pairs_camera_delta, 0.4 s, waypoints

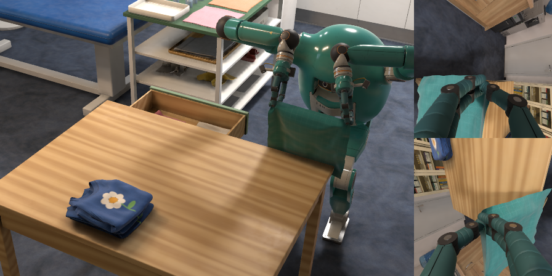R 231 -121 1993, -24 95 -18, 31 25 92, 0, tips 0 -5 146, 12 0 146, -12 4 148. L 457 -58 1895, 2 96 -26, -31 -24 -92, 0, tips 0 2 145, 12 -3 147, -12 -4 148. Base. Camera 1978, 2 -84 -55

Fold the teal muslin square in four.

R: position x=-23 y=+44 z=-24 rotation rx=-0.2 ry=-0.1 rz=+0.0 thumb thumb_x=+0 thumb_y=+16 thumb_z=-9 index index_x=+0 index_y=-12 index_z=-6 middle middle_x=+0 middle_y=-15 middle_z=-8 | L: position x=-23 y=+44 z=-24 rotation rx=-0.2 ry=+0.1 rz=+0.2 thumb thumb_x=+0 thumb_y=-16 thumb_z=-9 index index_x=+0 index_y=+14 index_z=-7 middle middle_x=+0 middle_y=+16 middle_z=-8 | base forward=+0 left=+0 turn_left=+0.0
